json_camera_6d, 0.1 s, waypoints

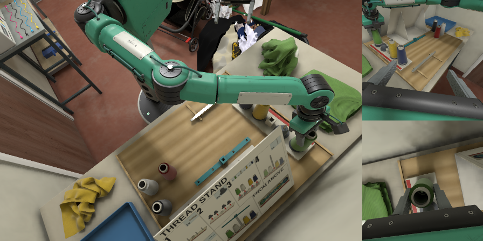R 419 58 635, 36 63 68, -80 59 -12, 46. L 195 -386 726, -17 98 3, -93 -17 33, 110. Camera 769, -17 -42 -89
{"right": {"position": [0.419, 0.058, 0.635], "rotation": [0.478, 0.502, -0.721, -0.800, 0.588, -0.121], "gripper": 0.046}, "left": {"position": [0.195, -0.386, 0.726], "rotation": [-0.332, -0.034, -0.943, -0.927, -0.173, 0.332], "gripper": 0.110}}

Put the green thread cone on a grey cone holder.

{"right": {"position": [0.420, 0.060, 0.645], "rotation": [0.481, 0.498, -0.722, -0.802, 0.583, -0.133], "gripper": 0.036}, "left": {"position": [0.195, -0.385, 0.726], "rotation": [-0.332, -0.035, -0.943, -0.927, -0.173, 0.333], "gripper": 0.110}}
